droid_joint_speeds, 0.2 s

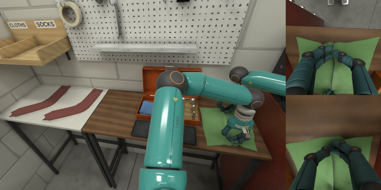R joints 129 41 -89 65 -82 84 -35, 651 -73 18, 11 -4 -99, -7 -100 3, 0, tips 0 -6 146, 12 4 147, -12 5 146. L joints 146 35 -102 96 115 -69 -12, 459 -57 15, 0 -2 -100, 7 100 -2, 0, tips 0 7 143, 12 -8 145, -12 -8 145. Torso joints 319. Base. Camera 8 232 596, 78 17 -61, 16 -98 -7

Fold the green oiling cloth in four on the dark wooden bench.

[0.00, 0.00, 0.00, -0.01, 0.00, 0.00, -0.01, 1.00, 0.000, 0.014, -0.007, 0.000, -0.015, -0.006, 0.000, -0.010, -0.006, 0.00, 0.00, 0.00, 0.00, 0.00, 0.00, 0.00, 1.00, 0.000, 0.000, 0.000, 0.000, 0.005, 0.000, 0.000, 0.000, 0.000, 0.000, 0.000, 0.000, 0.00]
